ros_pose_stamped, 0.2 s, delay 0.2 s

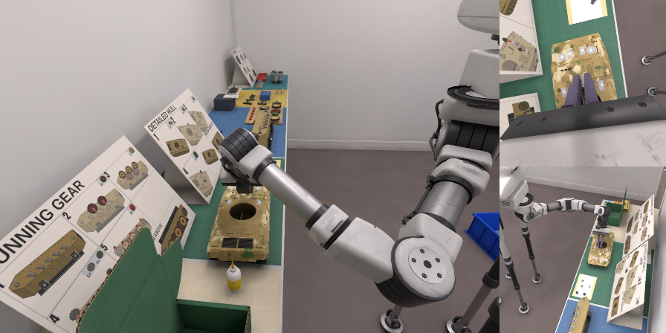R 739 -24 103, 2 -55 -83, -100 -2 -1, 8. Camera 658 581 528, 10 -86 -50, -99 -9 -4
pose: {position: {x: 0.7389, y: -0.0243, z: 0.1026}, orientation: {x: 0.683, y: -0.671, z: 0.209, w: 0.200}}
gripper: {position: 0.0079}

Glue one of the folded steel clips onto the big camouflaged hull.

pose: {position: {x: 0.7067, y: -0.0121, z: 0.0850}, orientation: {x: 0.683, y: -0.671, z: 0.209, w: 0.201}}
gripper: {position: 0.0000}
